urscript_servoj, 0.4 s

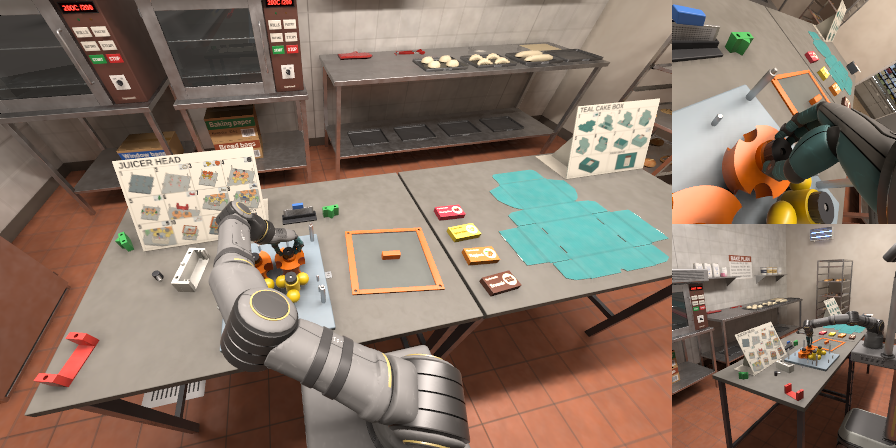R joints -69 67 -63 71 21 77 99, 506 190 94, 0 1 -100, 16 -99 -1, 28, tips 12 18 105, 18 58 105, 3 59 105. Torso joints 591. Base. Head -12 47. Camera 18 144 713, 67 -14 -73, -20 -98 0
servoj([-1.1964, 1.1709, -1.0970, 1.2337, 0.3652, 1.3354, 1.7196])
rq_move(167)
set_thumb([0.012, 0.018, 0.105])
set_index([0.018, 0.058, 0.105])
set_middle([0.003, 0.059, 0.105])
set_torso([0.591])
set_base([0.000, 0.000, 0.0000])
set_head([-0.2016, 0.8194])

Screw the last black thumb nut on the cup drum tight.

servoj([-1.3386, 0.7468, -0.9664, 1.8572, 0.1991, 0.3984, 0.8065])
rq_move(144)
set_thumb([0.011, 0.014, 0.105])
set_index([0.018, 0.062, 0.105])
set_middle([0.003, 0.063, 0.105])
